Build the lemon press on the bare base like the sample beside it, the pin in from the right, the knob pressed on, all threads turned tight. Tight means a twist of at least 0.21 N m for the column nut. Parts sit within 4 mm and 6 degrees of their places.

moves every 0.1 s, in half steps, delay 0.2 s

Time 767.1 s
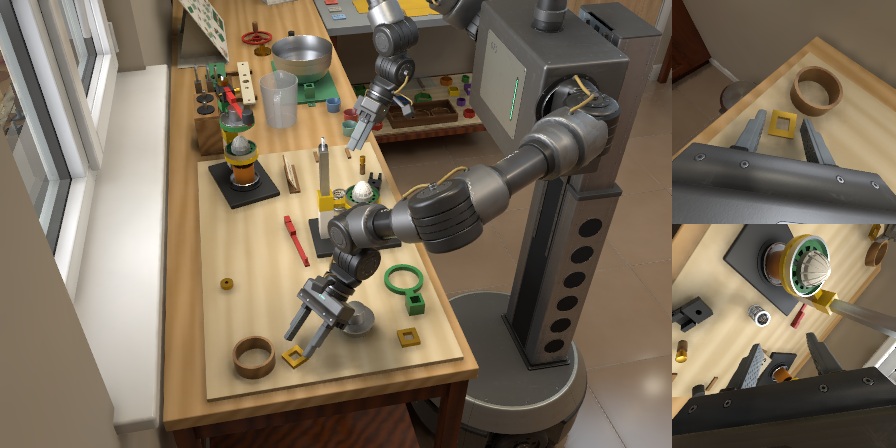C539 R507712587455583466467449420061e510609644 L475748459443567451435500576049e541660453

R482508553479572466500e503524577
R481508555481572467500e508524574
R481510557480572469500e511522568
R481508555482574471500e510524564 L500498500
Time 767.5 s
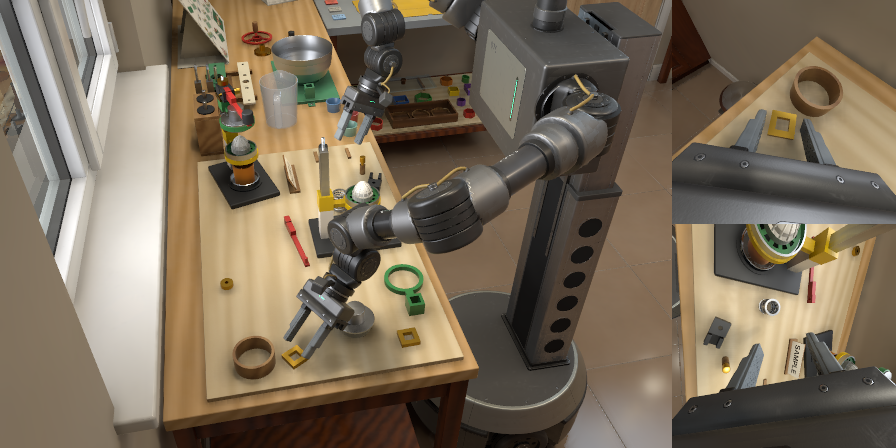C539 R503713598460588472424452456061e511612661 L475749459443566451435500576049e541660453

R481508555483576474500e509526558 L500498500
R481510555483576474500e513524550
R479512557485576476500e515520551
R478510559486576478500e513528550
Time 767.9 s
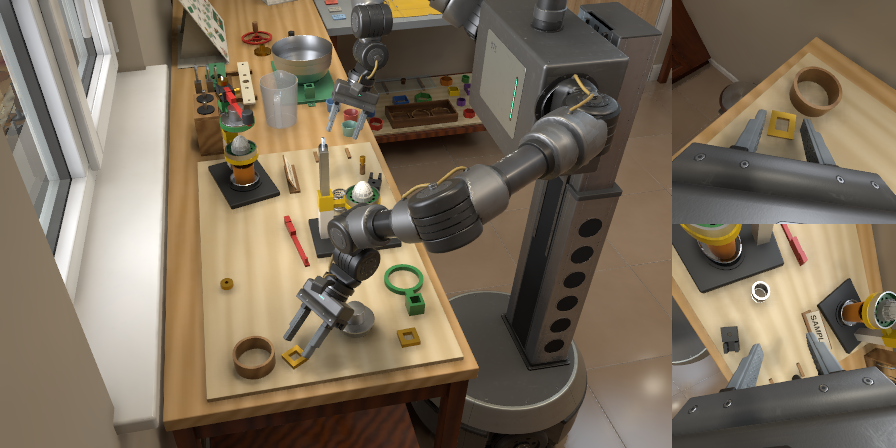C539 R500715610467592479406467506061e512617674 L475748459443566451435500576049e541659453

R480512559488578479500
R478512563490578479500
R477514566492580482500
R475512566491578484500
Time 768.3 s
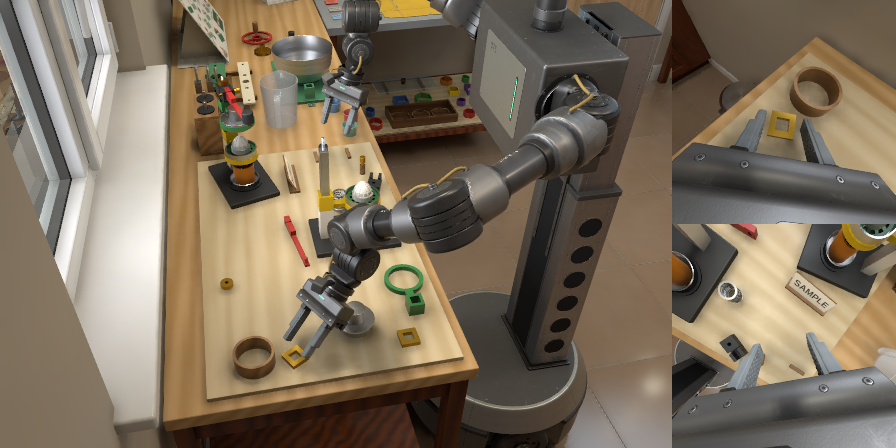C539 R495718621473595486419485557061e515622684 L475748459443566451435500576049e541659453

R476512568493572486500e517532541
R477512565497562487500
R482508553498548491500
R488504534499530496500
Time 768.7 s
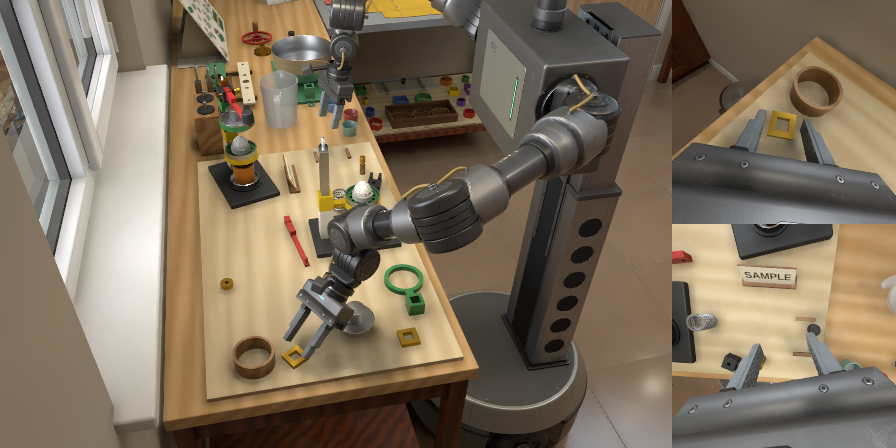C539 R490720634479598493460498591061e519627693 L475749459443566451435500576049e541659453

R494500517500514498500
R499500506
hold
hold
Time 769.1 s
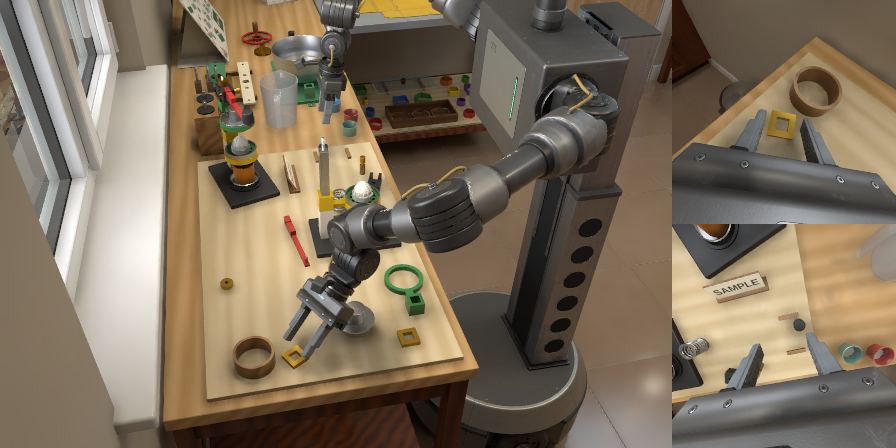C539 R488721643483599497483500599061e521629696 L475748459443566451435500576049e541659453

L497514497502500500500
L491526494
L492530492
L491522494
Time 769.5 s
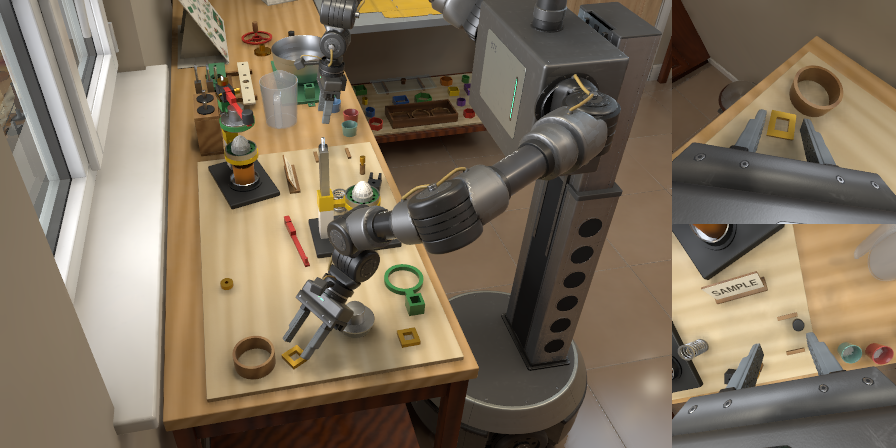C539 R488722643483598497483500599061e521629696 L475750459443567452435500576049e541660453

L496514499
hold
hold
L500498500
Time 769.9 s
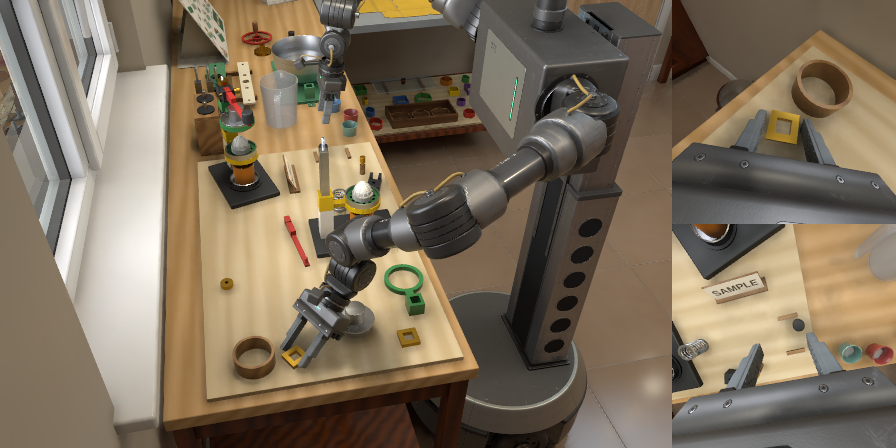C539 R488722643483598497483500599061e521629696 L473754458443567452435500576049e541663453

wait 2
L500500500500500498483
hold
L500498500500500500500
hold
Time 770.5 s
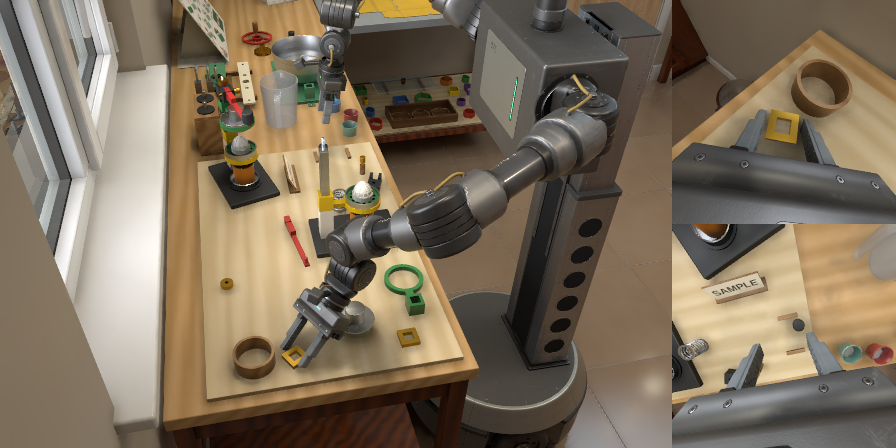C539 R488722643483598497483500599061e521629696 L473754458444567452435500576046e541663453

L500496500
L502474509500504498500
L503448521501510494490
L506424546501524486500
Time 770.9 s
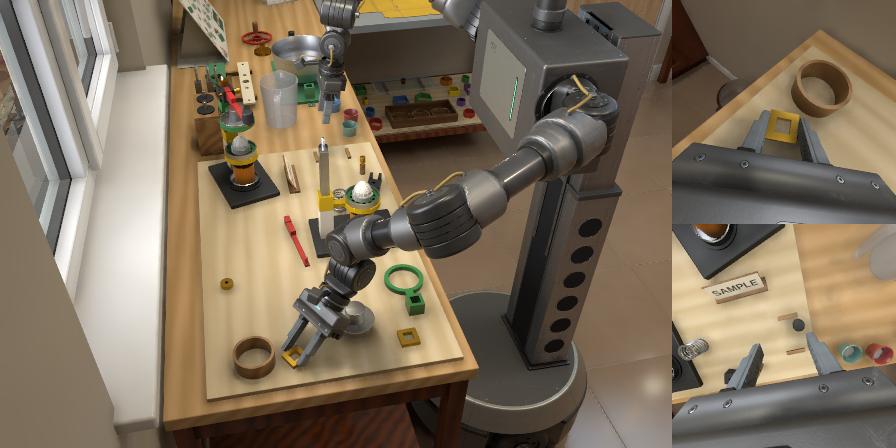C539 R488722643483598497483500599061e521629696 L473754458444567452435500576039e541663453

L510410572503538478500
L512404591504552472500e510412490
L514404600507560471500e517412489
L515404604506568473500e523416489
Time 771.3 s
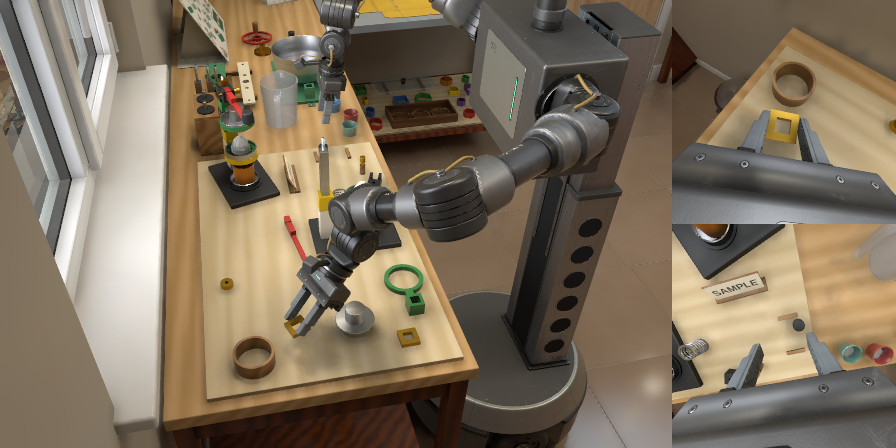C539 R488722643483599497483500599061e521629696 L475738469443574464452505587039e543652451

L515406604507574477500
L517408606508580481500
L517410606511580486500
L517414604512580491500
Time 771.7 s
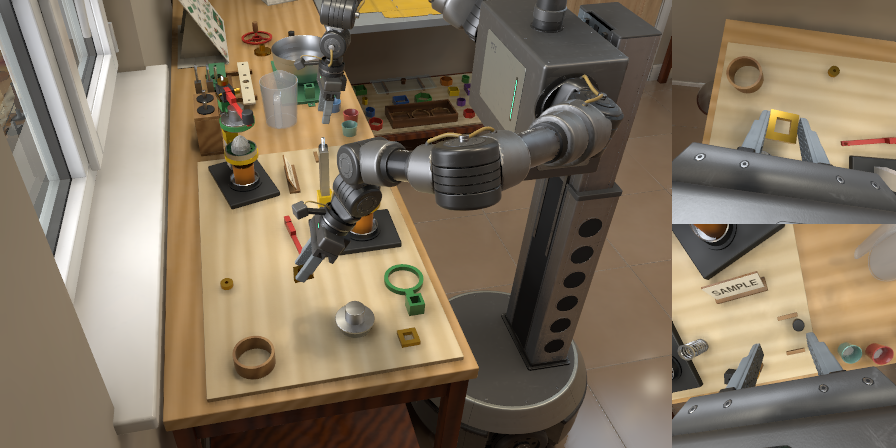C539 R488722643483599497483500599061e521629696 L478720489447585494498506600039e547636449

L517412606515582495500
L516412608516580502500e510470502
L518412611519578506500e502474509
L521412616520578511500e495480513
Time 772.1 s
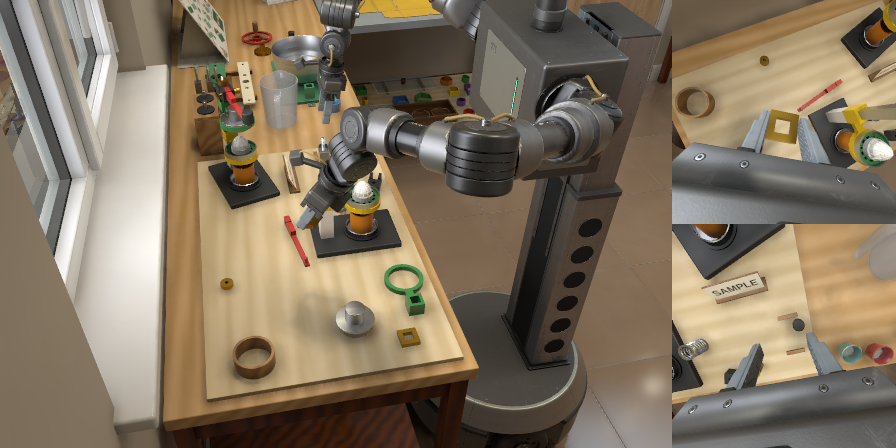C539 R488721643483598497483500599061e521629696 L481702510458587528551497586039e551628447

L520412617523574516500e488488518
L520418617523566517500
L519428613523556517500
L518448601519544517500
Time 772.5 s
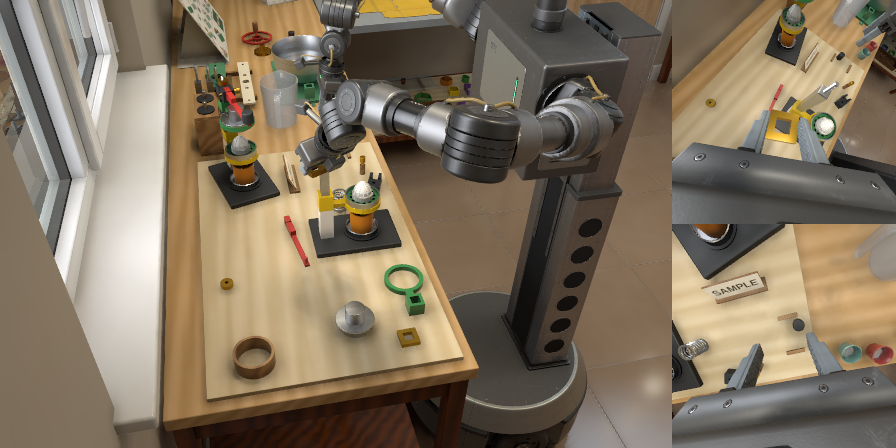C539 R488721643483598497483500599061e521629696 L485685533474578557587494549039e550623450

L515470579516530512500
L510492556510520509500
L507508534507512506500
L503516515
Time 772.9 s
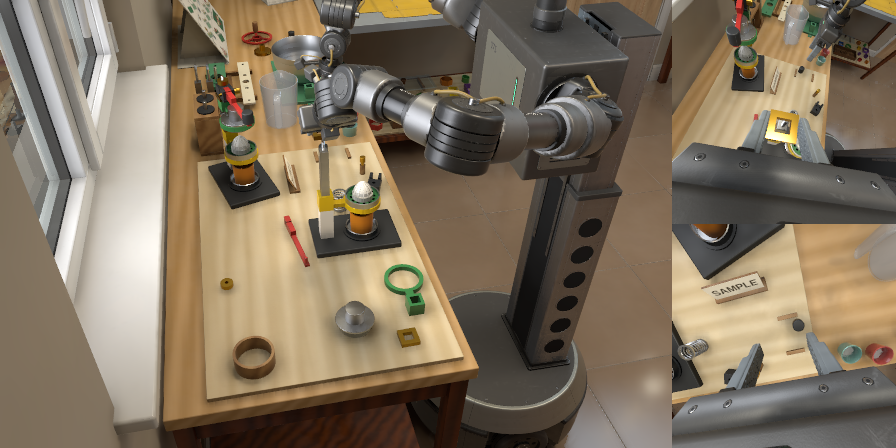C539 R488722643483598497483500599061e521629696 L489676551485568571597499522039e545624455

L501516504
hold
hold
hold
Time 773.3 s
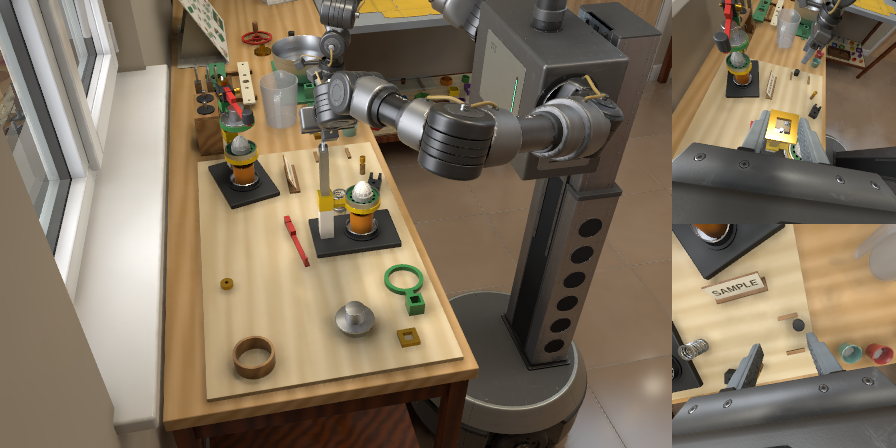C539 R488722643483598497483500599061e521629696 L489679554486567573598500519039e543626457

L502520498498500500500
L502540498
L502548498
L500540500
L500532500e496512501
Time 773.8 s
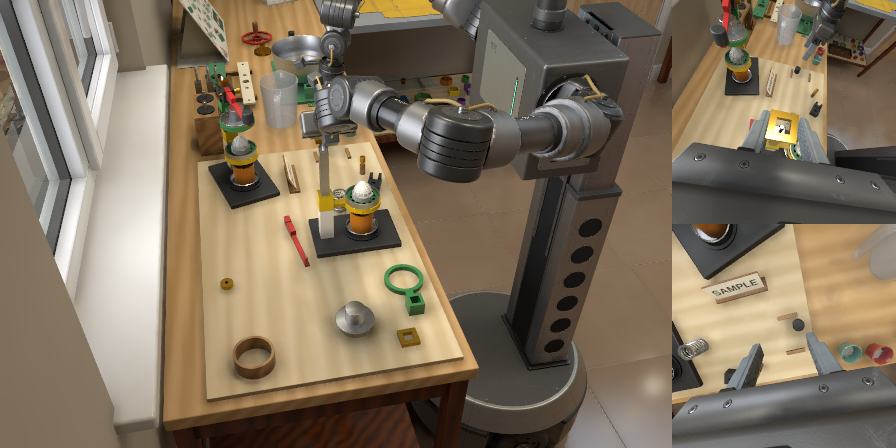C539 R488721643483598497483500599061e521629696 L489683554486567573598500519039e542628456

L500528500
L500532500
L500544500
L500564498
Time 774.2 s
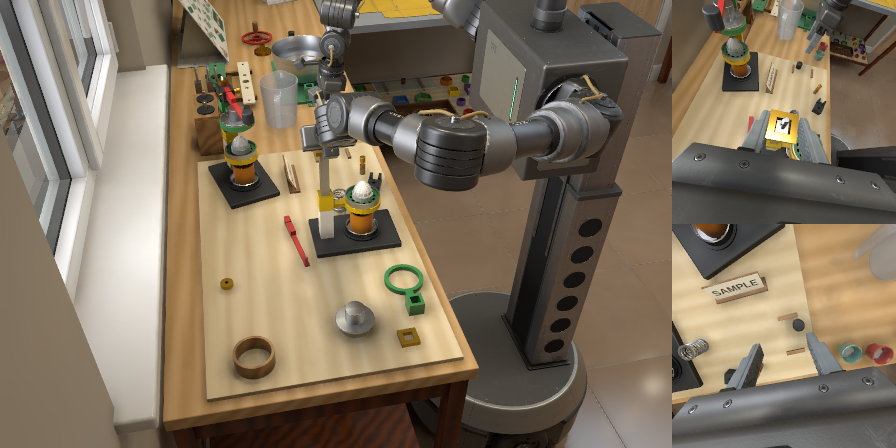C539 R488722643483598497483500599061e521629696 L489690554486567573598500519039e541632457

L500582498
L502586500
L502580500
L502564498
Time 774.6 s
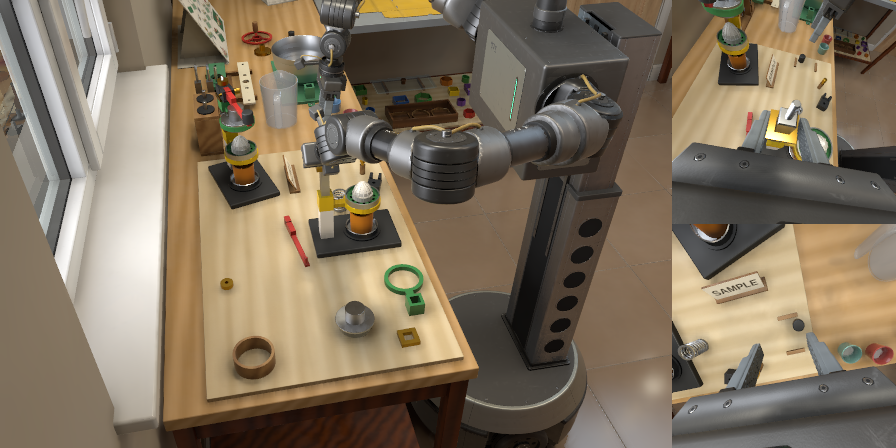C539 R488722643483598497483500599061e521629696 L489705554486567573598500519039e539642457

L500548498
L500534498
L500524500
L502514500
